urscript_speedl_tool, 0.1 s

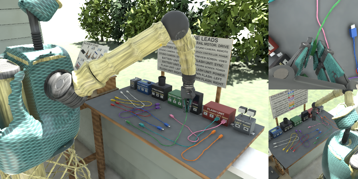R 318 645 1220, 0 100 0, -99 0 12, 12. Base. Camera 739, -1 38 92, 100 2 0

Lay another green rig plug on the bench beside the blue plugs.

speedl(in_tool([0.035, 0.134, -0.056, -0.02, 0.03, -1.34]), a=5)
rq_move(255)
set_base([0.000, 0.000, 0.00])
